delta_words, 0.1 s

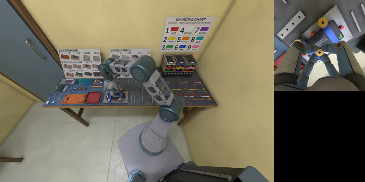R -201 628 479, 0 100 0, 12 0 -99, 20, tips 0 -19 157, 20 0 157, 0 20 157, -19 0 157. Base. Head -27 52. Camera 717, 0 79 62, 100 0 0

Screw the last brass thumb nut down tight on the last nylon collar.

R left 25 down 1 near 31 ccw 21 close 15t500509495i486500493m500484492r513500493 B500500500
